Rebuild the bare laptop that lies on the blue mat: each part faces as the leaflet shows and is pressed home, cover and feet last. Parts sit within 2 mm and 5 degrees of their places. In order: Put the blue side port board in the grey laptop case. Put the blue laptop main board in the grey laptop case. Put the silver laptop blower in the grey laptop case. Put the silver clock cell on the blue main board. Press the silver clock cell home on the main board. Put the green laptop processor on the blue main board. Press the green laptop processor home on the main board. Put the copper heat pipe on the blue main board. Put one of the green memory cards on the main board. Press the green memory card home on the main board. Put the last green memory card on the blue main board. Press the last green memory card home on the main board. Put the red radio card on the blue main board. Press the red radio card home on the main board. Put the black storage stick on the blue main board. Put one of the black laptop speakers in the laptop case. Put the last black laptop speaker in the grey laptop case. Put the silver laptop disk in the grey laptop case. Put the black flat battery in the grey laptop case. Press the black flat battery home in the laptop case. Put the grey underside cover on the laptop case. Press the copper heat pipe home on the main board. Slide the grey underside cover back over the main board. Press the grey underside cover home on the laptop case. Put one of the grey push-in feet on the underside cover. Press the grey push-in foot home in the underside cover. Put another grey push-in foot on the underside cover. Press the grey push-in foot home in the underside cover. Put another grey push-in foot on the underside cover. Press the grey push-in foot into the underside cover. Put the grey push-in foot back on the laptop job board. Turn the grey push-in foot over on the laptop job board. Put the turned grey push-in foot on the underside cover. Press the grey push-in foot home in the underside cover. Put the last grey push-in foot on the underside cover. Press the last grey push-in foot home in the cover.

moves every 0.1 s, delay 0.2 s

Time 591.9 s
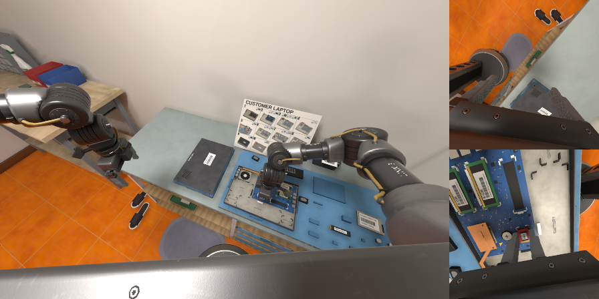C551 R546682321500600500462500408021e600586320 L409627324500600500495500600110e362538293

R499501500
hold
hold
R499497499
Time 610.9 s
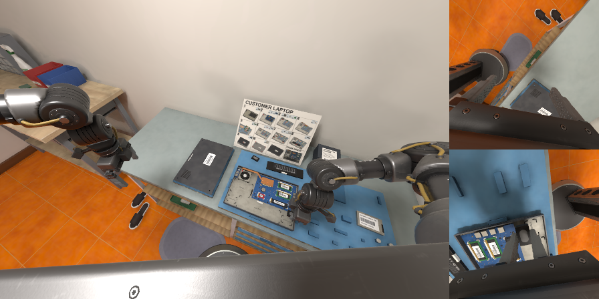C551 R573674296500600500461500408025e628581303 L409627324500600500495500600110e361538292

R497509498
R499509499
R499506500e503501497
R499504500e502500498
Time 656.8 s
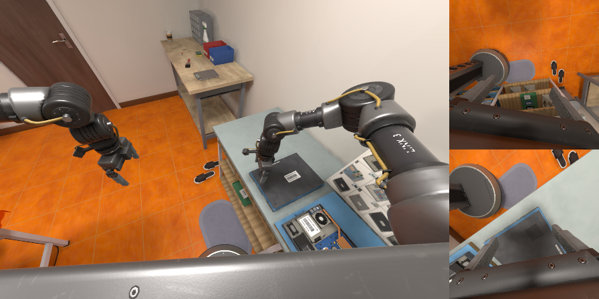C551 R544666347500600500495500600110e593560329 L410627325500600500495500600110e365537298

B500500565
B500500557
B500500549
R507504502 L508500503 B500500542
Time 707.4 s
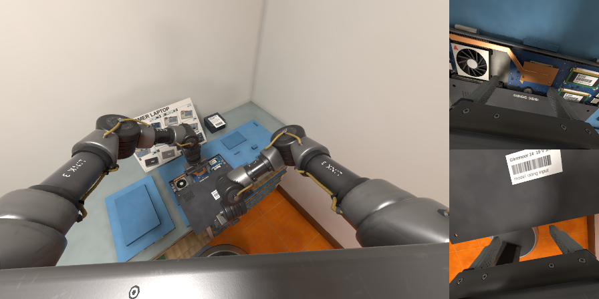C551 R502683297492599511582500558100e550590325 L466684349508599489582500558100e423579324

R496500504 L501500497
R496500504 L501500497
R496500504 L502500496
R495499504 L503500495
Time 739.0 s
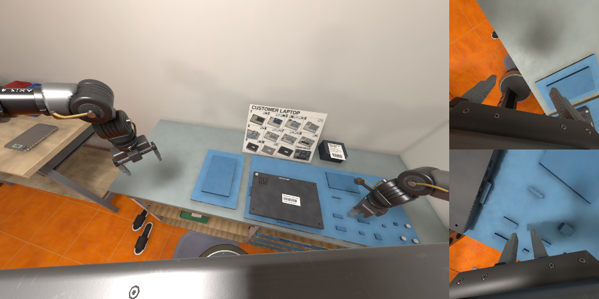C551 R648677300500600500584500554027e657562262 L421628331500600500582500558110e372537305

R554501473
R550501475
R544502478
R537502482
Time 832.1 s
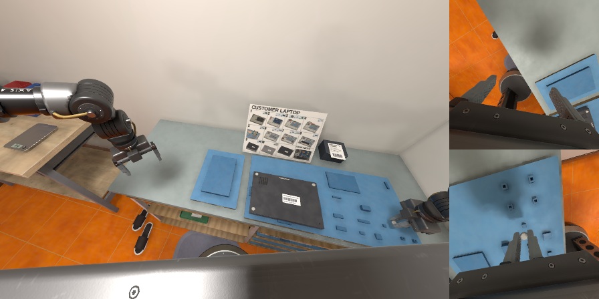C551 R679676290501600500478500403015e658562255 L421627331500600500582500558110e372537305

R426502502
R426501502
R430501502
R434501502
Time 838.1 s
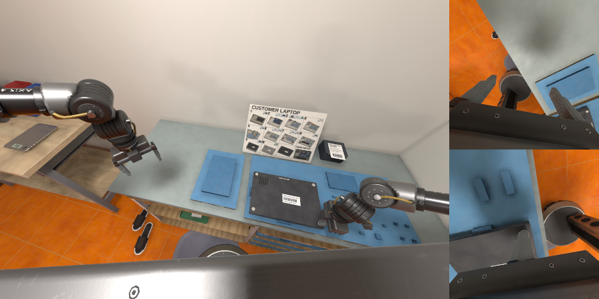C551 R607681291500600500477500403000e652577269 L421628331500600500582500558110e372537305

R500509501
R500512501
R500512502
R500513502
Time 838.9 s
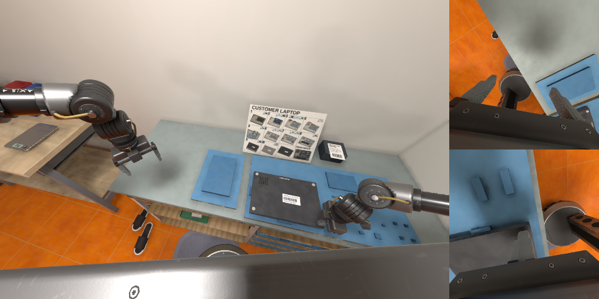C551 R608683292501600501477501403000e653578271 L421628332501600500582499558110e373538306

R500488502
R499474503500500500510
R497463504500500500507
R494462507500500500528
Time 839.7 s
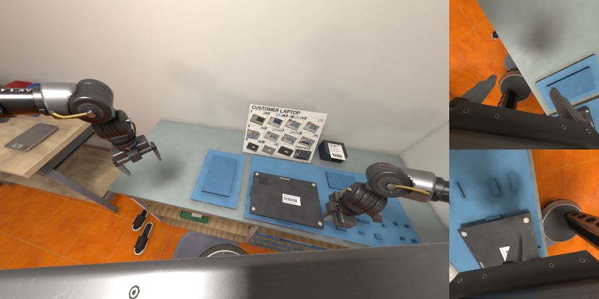C551 R605665294500600501477501403017e654571270 L421628331500600500582500558110e372537305

R492500515500500500540
R491501514500500500540
R492502513500500499540
R493502513500500499528
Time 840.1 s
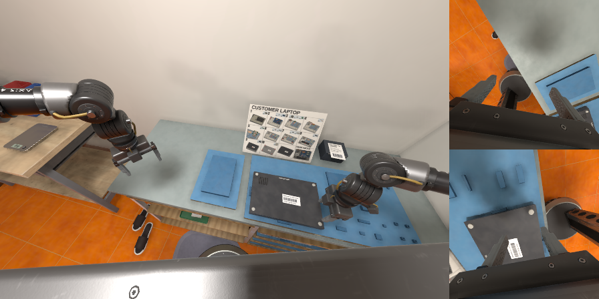C551 R602662299500600500477500403074e652572274 L421628331500600500582500558110e372537305

R495502510e497499508
R497501507
R498501504
R499502502
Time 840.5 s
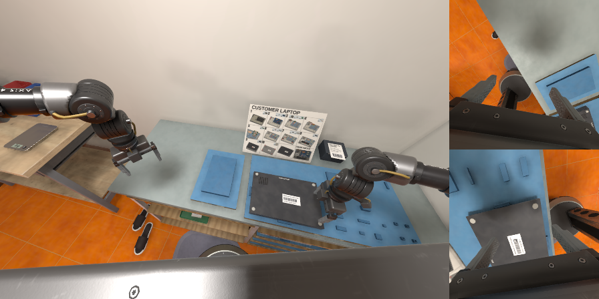C551 R599663303500600500477500403110e649574280 L421628331500600500582500558110e372537305

hold
hold
hold
hold
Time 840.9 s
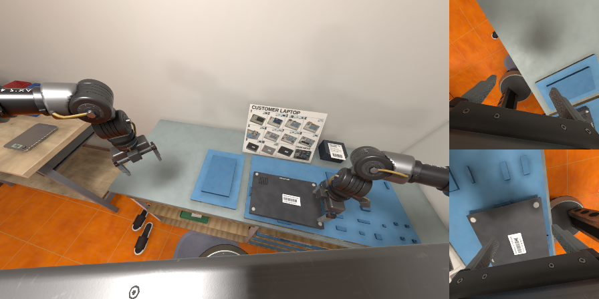C551 R599663304500600500477500403110e649573281 L421628331500600500582500558110e372537305

L500502502
hold
hold
hold
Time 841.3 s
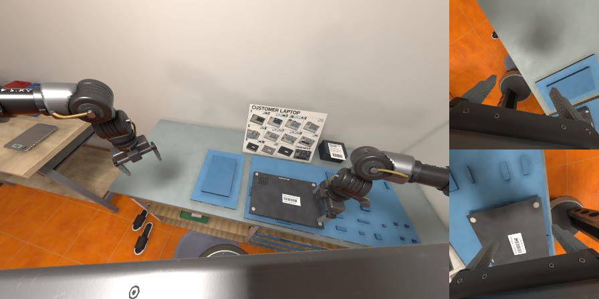C551 R599663304500600500477500403110e649573281 L421628331500600500582500558110e372537305

hold
hold
hold
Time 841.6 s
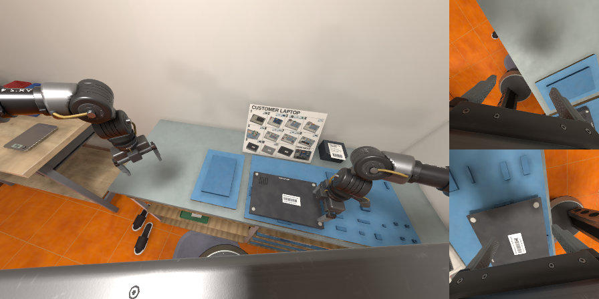C551 R599663304500600500477500403110e649573281 L421628331500600500582500558110e372537305

hold
hold
R500501501
done
